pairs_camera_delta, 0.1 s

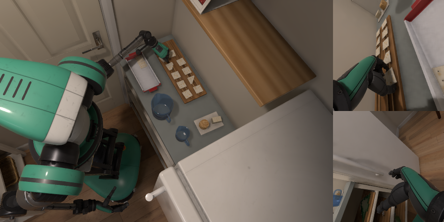R -255 477 1218, 73 -55 39, 56 82 10, 96, tips 15 -12 123, 21 106 124, 4 106 125, -13 107 122, -28 104 102. L -21 -351 1454, 17 9 98, -76 -62 19, 31, tips 15 -15 124, 15 -78 125, 6 -44 74, -10 -40 66, -21 -40 59. Base. Camera 2089, 7 -37 -93

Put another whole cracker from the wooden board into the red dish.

R: position x=+0 y=+0 z=+0 | L: position x=+0 y=-2 z=-4 grip=-15 thumb thumb_x=+1 thumb_y=-4 thumb_z=-1 index index_x=+1 index_y=+5 index_z=+0 middle middle_x=+0 middle_y=+0 middle_z=-3 ring ring_x=+0 ring_y=+0 ring_z=-3 little little_x=+1 little_y=+0 little_z=-2 | base forward=+0 left=+0 turn_left=+0.0
